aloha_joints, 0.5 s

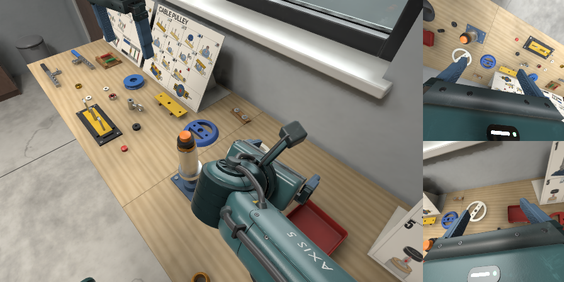R joints 100 57 -116 126 24 -67 -83, 527 -230 292, 83 -6 -56, -8 -100 -2, 110. L joints 117 27 -103 80 -67 94 -129, 508 131 422, 0 0 -100, 0 100 0, 110. Torso joints 482. Base. Camera 242 -299 654, 51 42 -75, 61 -79 -3
[2.034, 0.472, -1.791, 1.399, -1.169, 1.641, -2.246, 1.00, 1.739, 0.991, -2.016, 2.199, 0.424, -1.161, -1.451, 1.00, 0.482, 0.000, 0.000, 0.000]

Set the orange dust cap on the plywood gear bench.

[1.960, 0.388, -1.802, 1.405, -1.206, 1.557, -2.169, 0.78, 1.738, 0.991, -2.016, 2.200, 0.425, -1.161, -1.451, 1.00, 0.482, 0.000, 0.000, 0.000]
